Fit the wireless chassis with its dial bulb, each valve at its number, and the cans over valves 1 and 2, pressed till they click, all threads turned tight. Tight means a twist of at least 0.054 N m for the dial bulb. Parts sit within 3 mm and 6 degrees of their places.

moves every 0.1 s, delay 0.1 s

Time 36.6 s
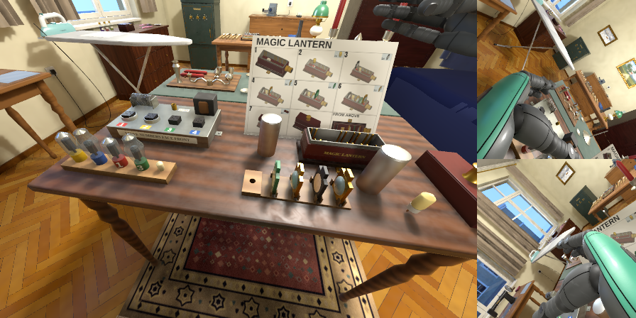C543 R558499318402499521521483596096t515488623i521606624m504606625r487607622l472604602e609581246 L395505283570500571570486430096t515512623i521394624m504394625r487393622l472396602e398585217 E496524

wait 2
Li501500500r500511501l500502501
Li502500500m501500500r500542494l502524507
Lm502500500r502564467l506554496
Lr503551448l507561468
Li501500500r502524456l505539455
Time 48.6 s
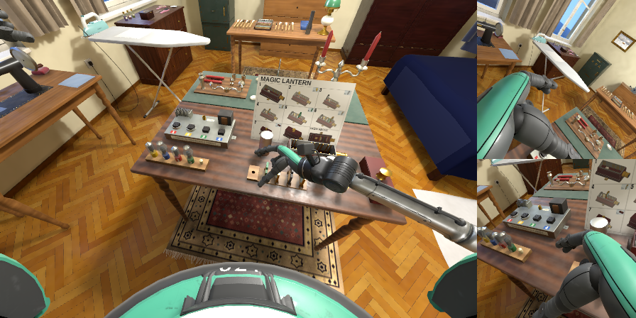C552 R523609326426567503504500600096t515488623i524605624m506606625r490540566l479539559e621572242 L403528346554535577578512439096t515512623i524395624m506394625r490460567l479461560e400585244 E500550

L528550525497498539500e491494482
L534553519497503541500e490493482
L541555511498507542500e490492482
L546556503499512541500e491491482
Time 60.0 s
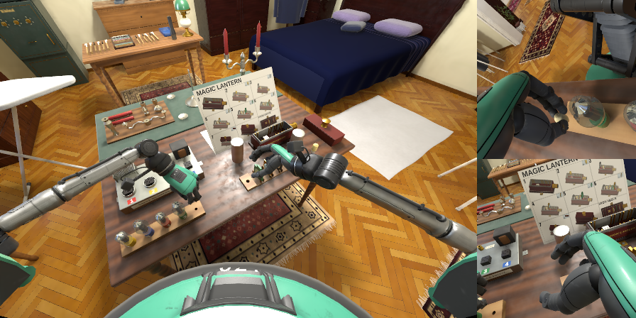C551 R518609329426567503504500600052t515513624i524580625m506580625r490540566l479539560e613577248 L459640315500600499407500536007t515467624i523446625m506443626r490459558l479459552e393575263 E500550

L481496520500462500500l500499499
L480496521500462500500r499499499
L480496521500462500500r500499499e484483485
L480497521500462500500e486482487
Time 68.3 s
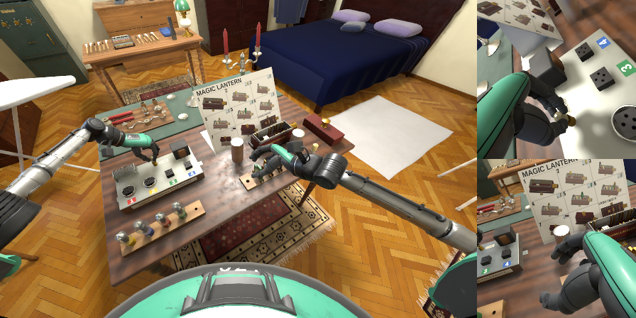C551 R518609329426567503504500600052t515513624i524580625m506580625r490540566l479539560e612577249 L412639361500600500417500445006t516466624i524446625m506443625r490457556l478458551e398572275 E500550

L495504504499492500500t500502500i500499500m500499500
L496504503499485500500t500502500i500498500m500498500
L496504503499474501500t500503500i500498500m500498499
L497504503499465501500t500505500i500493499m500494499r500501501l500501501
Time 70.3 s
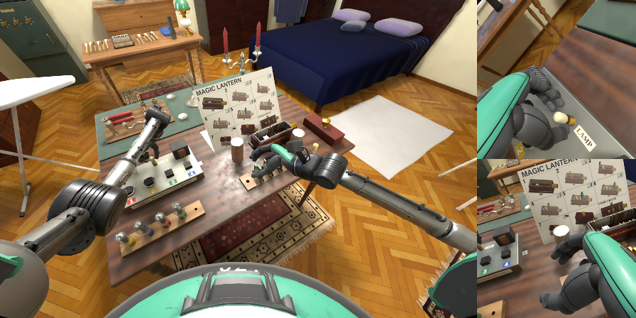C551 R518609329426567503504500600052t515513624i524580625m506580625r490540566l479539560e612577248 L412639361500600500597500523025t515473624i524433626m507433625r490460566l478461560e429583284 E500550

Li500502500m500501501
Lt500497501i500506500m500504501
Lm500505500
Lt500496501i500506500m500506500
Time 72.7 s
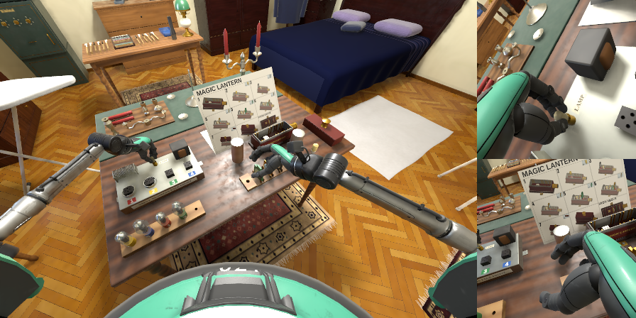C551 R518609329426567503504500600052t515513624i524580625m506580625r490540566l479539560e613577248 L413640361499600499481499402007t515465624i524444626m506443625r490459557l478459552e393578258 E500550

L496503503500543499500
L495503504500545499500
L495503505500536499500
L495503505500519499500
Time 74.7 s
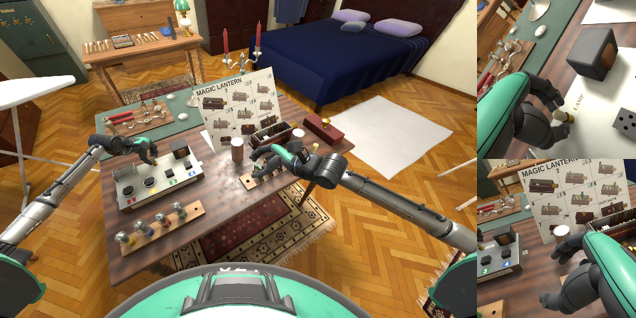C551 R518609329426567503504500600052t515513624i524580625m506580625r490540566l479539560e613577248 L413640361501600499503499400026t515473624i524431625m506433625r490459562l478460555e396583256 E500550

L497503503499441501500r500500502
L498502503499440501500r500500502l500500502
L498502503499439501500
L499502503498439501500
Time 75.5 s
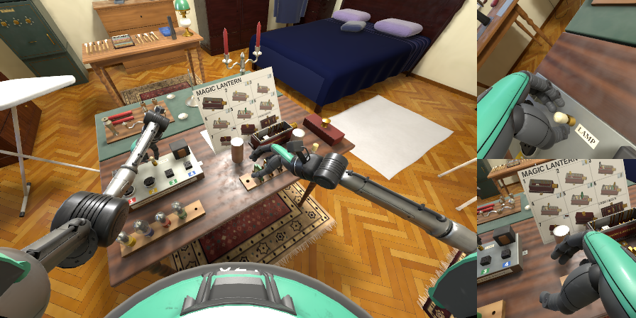C551 R518609329426567503504500600052t515513624i524580625m506580625r490540566l479539560e612577248 L412639362501600501599499516025t515473624i524433625m506433625r490460566l478461559e429587280 E500550

hold
L499503502
Lt500499500i500501500m500501500
L499503504t500495500i500505500m500504500
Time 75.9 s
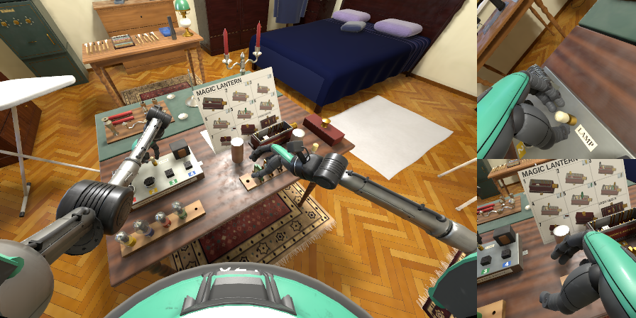C551 R518609329426567503504500600052t515513624i524580625m506580625r490540566l479539560e613577248 L412639361500600500597500523025t515473624i524433625m506433625r490460566l478461559e432584285 E500550

hold
L499503504t500495500i500505500m500504500
Lt500496500i500505500m500504500
Lt500496500i500505500m500504500
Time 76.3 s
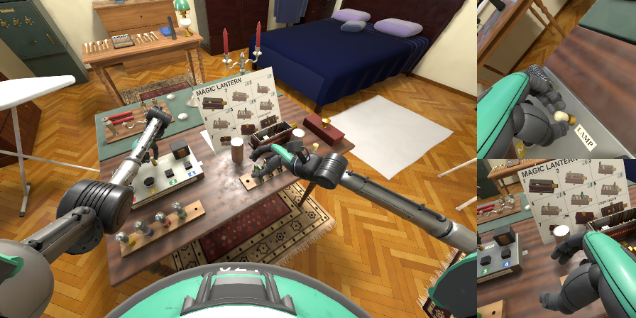C551 R518609329426567503504500600052t515513624i524580625m506580625r490540566l479539560e613577248 L412640361500600499597500523015t515468624i524439625m506438625r490460566l478461559e432583285 E500550

Lt500498500i500505500m500504500
Lt500501500i500505500m500504500
Li500501500m500505500
Lt500496499i499502499m500500499
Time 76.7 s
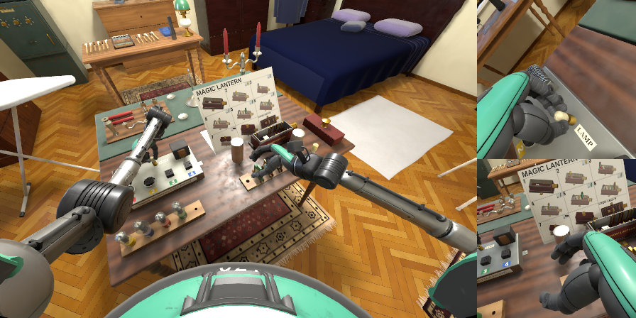C551 R518609329426567503504500600052t515513624i524580625m506580625r490540566l479539560e613577248 L412639361500600499597500523010t515468625i524443626m506442625r490460566l478461559e432583285 E500550

Lt500490498i499503499m500501499r500500499l500500499
Lt501488496i499504498m500502498r500500497l501500497
L499503503500501500500t501490497
L498503503500518500500t501490497i499505498m500504498r500500497
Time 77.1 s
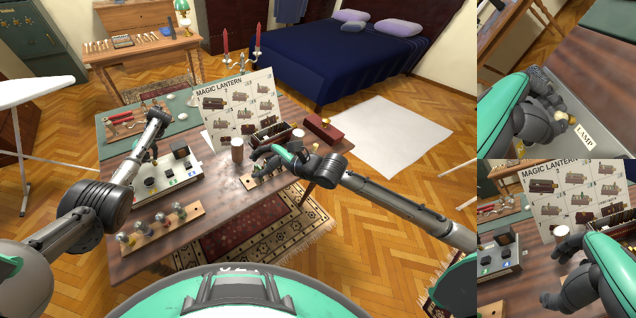C551 R518609329426567503504500600052t515513624i524580625m506580625r490540566l479539560e612577248 L412639361500600500597500523008t515465624i524443625m506442625r490460564l479461557e432583285 E500550

L497502502500539499500i499506498r500500497l501500498
L498502501501551499500t501490497m500505498l501500498
L498503501501554500500t501488496r500500497l500500498e460517452
L498503502501554500500t501486496i498505498r500500497l500500498
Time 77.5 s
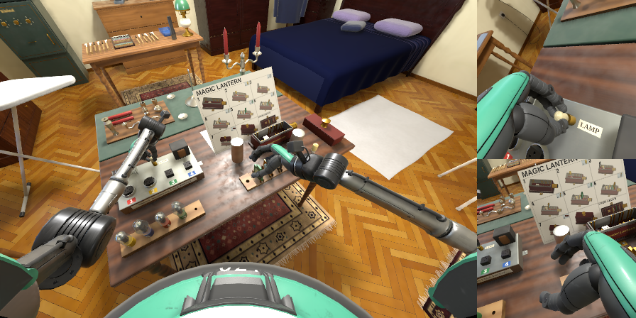C551 R518609329426567503504500600052t515513624i524580625m506580625r490540566l479539560e612577248 L412640362500600499594499467007t516466624i524444625m506443624r490460561l479461555e423591273 E500550

L498503502501554500500l500500498
L498503501500555499500t500486496r500499498l500499498
L498503501500555499500i499506498r500499498e459482476
L498503502501553499500
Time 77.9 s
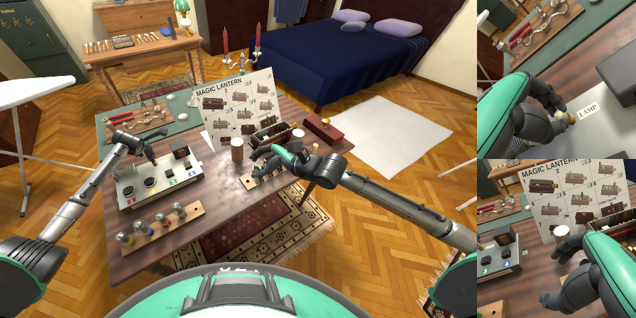C551 R518609329426567503504500600052t515513624i524580625m506580625r490540566l479539560e612577248 L413640361500600499542499409007t516465624i523443625m506442625r490460558l479460552e406590259 E500550

L498503502500551499500
L498503502500549499500m500505498r499499499l500499499
L497503502500546499500
L496503503500545499500
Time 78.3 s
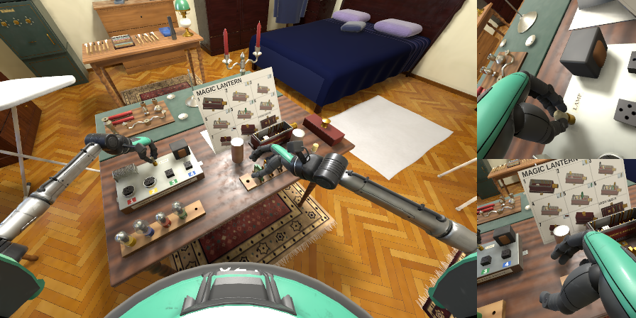C551 R518609329426567503504500600052t515513624i524580625m506580625r490540566l479539560e613577248 L412640361499600499471499404007t516465624i524443625m506442625r490459557l478459552e395581258 E500550

L496503503500546499500t500488496m500506497r500498499
L495503504501546499500
L496503505501531499500
L496503505500512499500
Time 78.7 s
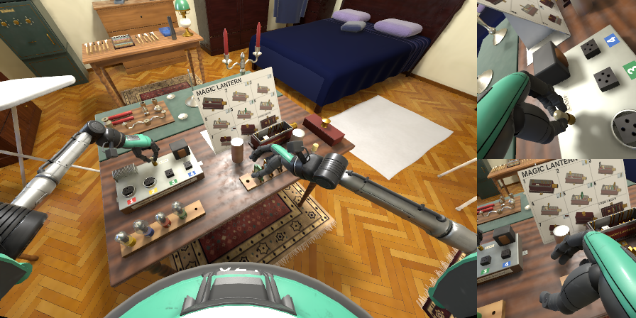C551 R518609329426567503504500600052t515513624i524580625m506580625r490540566l479539560e613577248 L412640361500600500419500441007t516465624i524443625m506442625r490457556l478459551e399577270 E500550

hold
hold
L496503504500498500500t500491497i499506498m499505498
L496502504500496500500t500496499i500502499m500502499
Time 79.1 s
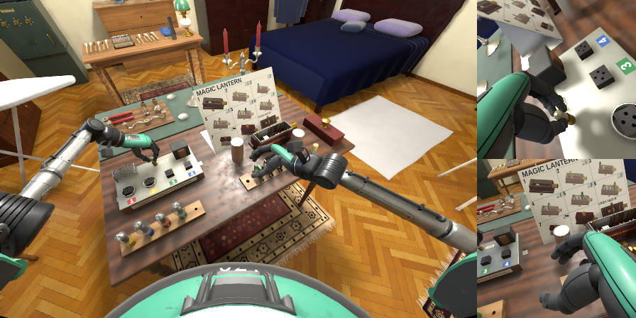C551 R518609329426567503504500600052t515513624i524580625m506580625r490540566l479539560e613577248 L412640361500600500417500445007t516465624i524443625m506442625r490457556l478459551e402576274 E500550

L496502503500492500500t500501500i500499500m500499500
L497503503499485500500
L498503502499473500500t500502500i499498500m500499500
L498503502499462501500t500502500i500498500m500498500
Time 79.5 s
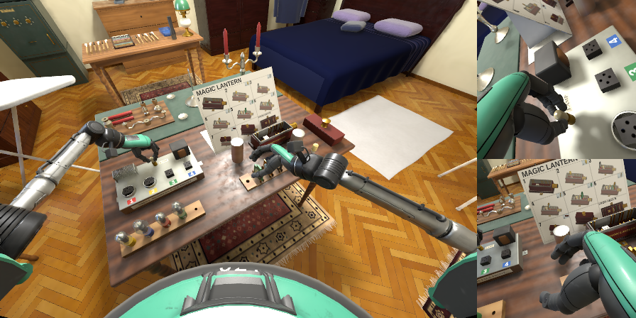C551 R518609329426567503504500600052t515513624i524580625m506580625r490540566l479539560e613577248 L412640361500600499428499431010t515466624i525442626m506440625r490457556l478459551e399577270 E500550

L498503502500457500500t500505500i500494500m500495500r500500501l500500501
L499503503500457500500t500506500i500491500m500493500r500502504l500500503e490506472
L500503503500457500500t500505500i499492499m500495500r500501503l500501503
L500502504500453500500i499497500m500498500r500502506l501502505
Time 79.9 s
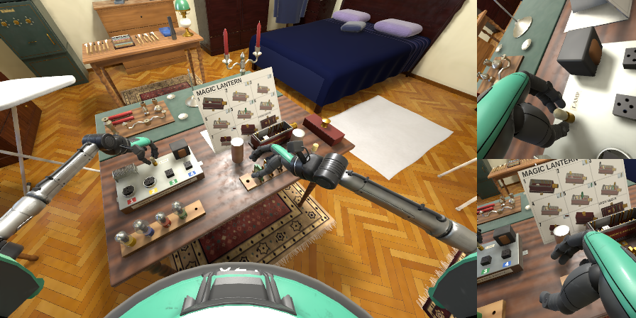C551 R518609329426567503504500600052t515513624i524580625m506580625r490540566l479539560e613577248 L412640360500600499480499402022t515471624i524434626m506434625r490458558l478459553e394580258 E500550

L498502504500448500500r500501505l500501503
L498502504500443500500r500500504l500500503
L498502503499440501500r500500502l500500502
L498502503498439501500r500500502
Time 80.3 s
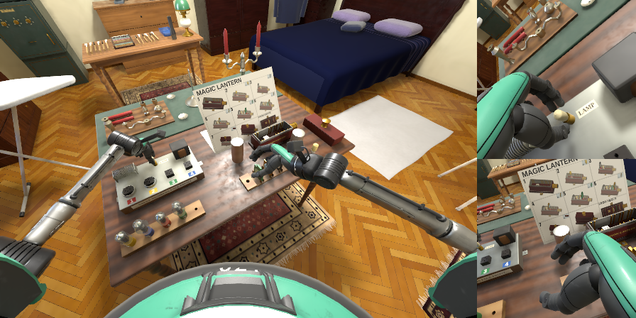C551 R518609329426567503504500600052t515513624i524580625m506580625r490540566l479539560e613577248 L413640361501600500554500416025t515473624i523433626m506433625r490459564l478460557e402588258 E500550

L499502503498439501500
L499502503498440501500r500500502l501500501
L499502503498440500500
L501503503498451500500
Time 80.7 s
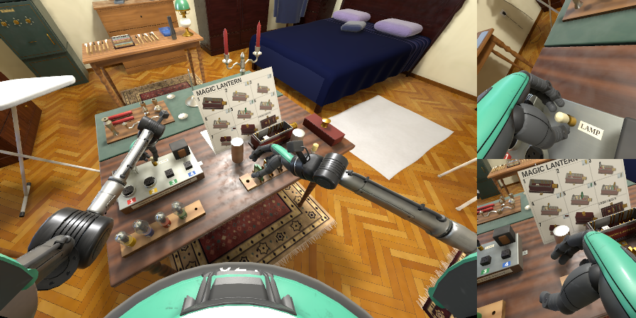C551 R518609329426567503504500600052t515513624i524580625m506580625r490540566l479539560e612577248 L412640361501600501599499489025t515473624i523433626m506433625r490459566l479460559e422591272 E500550

L502502503497474501500l500501501
hold
L499503502499499500500
L499503502
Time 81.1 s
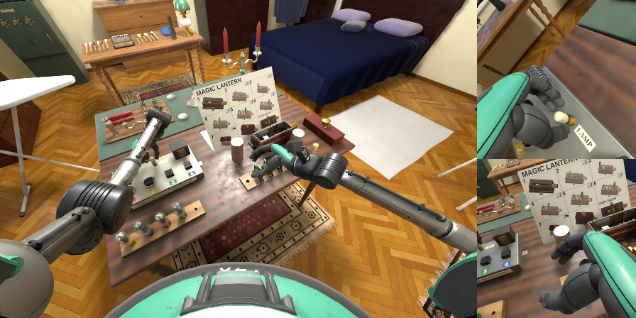C551 R518609329426567503504500600052t515513624i524580625m506580625r490540566l479539560e612577248 L412640361500600500597500523025t515473624i523433626m506433625r490459566l478461560e432583284 E500550

hold
Lt500495500i500505500m500505500
L499503504
L499503504t500495500i500506500m500505500
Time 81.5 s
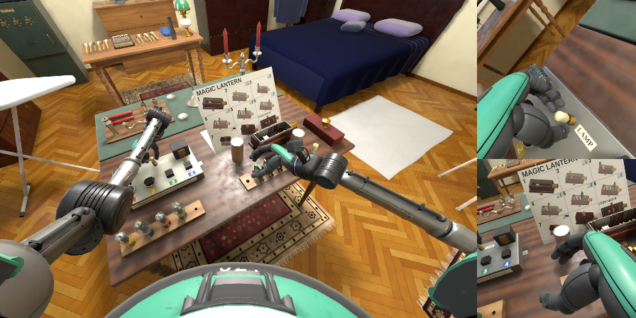C551 R518609329426567503504500600052t515513624i524580625m506580625r490540566l479539560e613577248 L412640361500600500597500523021t515471624i523435626m506435625r490459566l478461560e432583284 E500550

Lt500496500i500506500m500505500
Lt500496500i500506500m500505500
Lt499500500i500506500m500505500
Lt500501500i500506500m500505500
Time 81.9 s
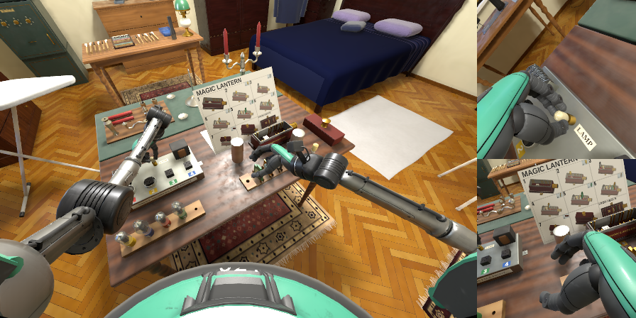C551 R518609329426567503504500600052t515513624i524580625m506580625r490540566l479539560e613577248 L412640361500600500597500523011t515467625i524442626m506441626r490459566l478461560e432583285 E500550

Lt500495499i500502499m500502499
Lt501489497i499503498m500503498r500500498l501499498
Lt501484495i499504497m499505497r500500497
L499503503500510500500i499505498l501500497
